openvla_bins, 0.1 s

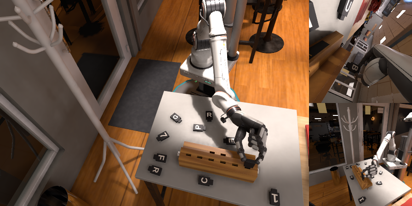R 384 220 902, -25 84 -49, 95 13 -27, 16, tips 22 41 176, 23 92 178, 9 64 89, -14 61 79, -31 60 72. Base. Camera 1900, -13 -60 -79

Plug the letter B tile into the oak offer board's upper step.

128 129 129 128 128 128 1 128 128 128 128 128 128 128 128 128 128 128 128 128 128 128 128 128 128
